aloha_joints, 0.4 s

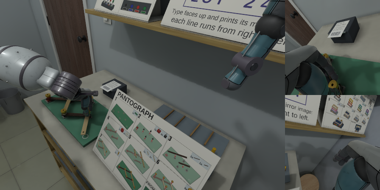R joints 149 38 -81 117 -92 115 -78, 590 -99 522, 0 -1 -100, 87 -50 0, 119, tips 21 -14 152, 30 130 154, 6 130 155. L joints 90 95 -84 139 40 -89 115, 459 504 69, 0 0 -100, -45 -89 0, 19, tips 22 -38 154, 33 -77 155, 9 -77 155. Torso joints 434. Base. Camera 334 -136 609, 48 66 -58, 83 -56 6
[1.568, 1.654, -1.470, 2.424, 0.699, -1.547, 2.013, 0.16, 0.022, -0.038, 0.154, 0.033, -0.077, 0.155, 0.009, -0.077, 0.155, 2.593, 0.666, -1.411, 2.036, -1.600, 2.012, -1.362, 1.00, 0.021, -0.014, 0.152, 0.030, 0.130, 0.154, 0.006, 0.130, 0.155, 0.434, 0.000, 0.000, 0.000]

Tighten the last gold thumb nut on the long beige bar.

[1.570, 1.707, -1.492, 2.435, 0.652, -1.410, 1.871, 0.02, 0.023, -0.050, 0.150, 0.033, -0.072, 0.154, 0.009, -0.073, 0.153, 2.594, 0.666, -1.411, 2.038, -1.599, 2.012, -1.360, 1.00, 0.021, -0.014, 0.152, 0.030, 0.130, 0.154, 0.006, 0.130, 0.155, 0.435, 0.000, 0.000, 0.000]
